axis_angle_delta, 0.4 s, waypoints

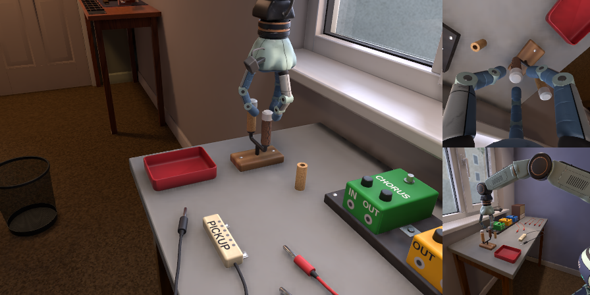R 647 -44 143, -1 0 -100, 0 100 0, 37, tips 0 -27 146, 23 13 146, -23 13 147. Camera 221 -612 436, 43 77 -48, 87 -49 0

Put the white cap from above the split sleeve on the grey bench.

position: 0.0 0.0 -1.0; rotation: 0.10 -0.99 0.08 0.1; gripper: 3.8; thumb: 0.0 -0.1 0.0; index: 0.0 0.0 0.0; middle: 0.0 0.0 0.0
